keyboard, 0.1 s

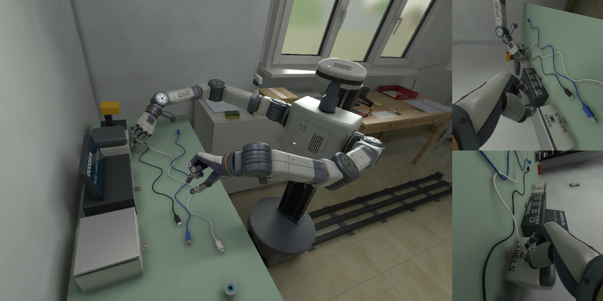R -331 585 807, -61 73 -31, 33 -12 -94, 4, tips 16 33 125, 16 59 126, 7 45 63, -10 43 56, -22 42 51. L -47 469 468, -66 71 -26, 38 0 -93, 17, tips 15 -25 124, 15 -69 125, 6 -44 74, -10 -40 66, -22 -39 59. Base. Camera 638, 7 58 81, 99 -11 0

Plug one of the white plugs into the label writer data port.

R> q1 x4 L> x1
